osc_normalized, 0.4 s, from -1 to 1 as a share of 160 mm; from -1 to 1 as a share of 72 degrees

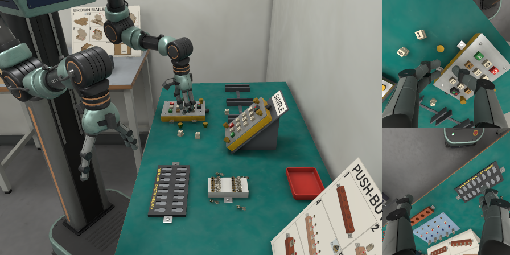R 475 -204 202, 0 0 -100, 0 100 0, 126, tips 0 -75 146, 12 74 147, -12 74 147. L 321 273 70, 1 0 -100, -94 33 -1, 21, tips 0 20 145, 12 -19 147, -12 -18 146. Base. Camera 1030 -571 679, -53 66 -54, 80 61 -4

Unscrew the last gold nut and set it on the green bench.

[0.000, 0.002, 0.001, 0.000, 0.000, 0.000, -1.00, 0.000, 0.000, 0.000, 0.000, 0.000, 0.000, 0.000, 0.000, 0.000, -0.024, 0.264, 0.005, -0.002, 0.005, -0.678, 0.67, 0.000, 0.000, 0.000, 0.000, 0.000, 0.000, 0.000, 0.000, 0.000, 0.000, 0.000, 0.000]
